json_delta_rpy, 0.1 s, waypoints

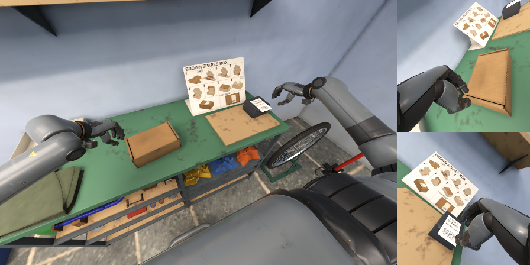R 497 -655 185, 35 1 -94, 94 4 35, 31, tips 17 23 124, 26 70 125, 6 70 125, -15 71 121. L 571 147 161, 7 -5 -100, -79 60 -9, 12, tips 17 -32 124, 25 -61 124, 6 -61 125, -14 -61 121. Base. Head -24 50. Camera 121 -31 609, 60 -26 -76, -40 -92 0

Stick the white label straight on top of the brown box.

{"right": {"position": {"x": -0.1, "y": 1.5, "z": -6.2}, "rotation": {"roll": 0.2, "pitch": 0.5, "yaw": -1.0}, "thumb": {"thumb_x": 0.1, "thumb_y": -0.2, "thumb_z": 0.0}, "index": {"index_x": -0.1, "index_y": 0.2, "index_z": 0.0}, "middle": {"middle_x": 0.0, "middle_y": -0.2, "middle_z": -0.4}, "ring": {"ring_x": -0.4, "ring_y": -0.1, "ring_z": 0.0}}, "left": {"position": {"x": 0.5, "y": -0.3, "z": 0.1}, "rotation": {"roll": 0.1, "pitch": 0.1, "yaw": 0.3}, "thumb": {"thumb_x": -0.1, "thumb_y": 0.3, "thumb_z": 0.1}, "index": {"index_x": 0.0, "index_y": -0.8, "index_z": 0.2}, "middle": {"middle_x": 0.0, "middle_y": 0.1, "middle_z": 0.0}, "ring": {"ring_x": 0.5, "ring_y": 0.0, "ring_z": 0.0}}, "base": {"forward": 0.1, "left": 0.0, "turn_left": 0.0}, "head": {"pan": 0.4, "tilt": -0.1}}
